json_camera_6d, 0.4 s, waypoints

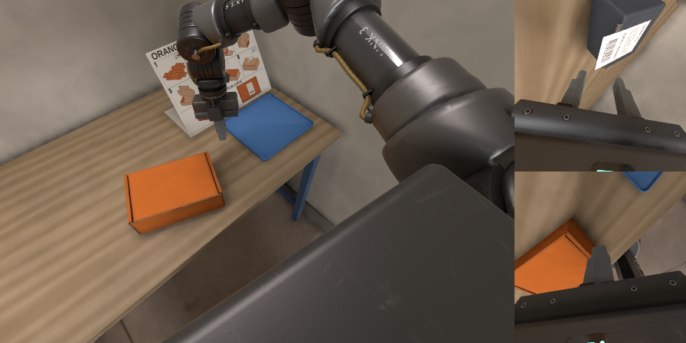R -100 -104 713, 6 70 71, 100 -5 -4, 0. L -654 320 472, -32 -24 92, -63 -66 -40, 43. Base. Camera 688, 0 -57 -82
{"right": {"position": [-0.100, -0.104, 0.713], "rotation": [-0.012, -0.714, 0.700, 0.998, -0.054, -0.038], "gripper": 0.000}, "left": {"position": [-0.654, 0.320, 0.472], "rotation": [-0.703, 0.709, -0.064, -0.633, -0.664, -0.398], "gripper": 0.043}, "base": [0.000, 0.000, 0.000]}

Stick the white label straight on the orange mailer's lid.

{"right": {"position": [-0.100, -0.104, 0.713], "rotation": [-0.012, -0.714, 0.700, 0.998, -0.054, -0.038], "gripper": 0.000}, "left": {"position": [-0.667, 0.324, 0.489], "rotation": [-0.704, 0.708, -0.064, -0.632, -0.665, -0.398], "gripper": 0.043}, "base": [0.000, 0.000, 0.000]}
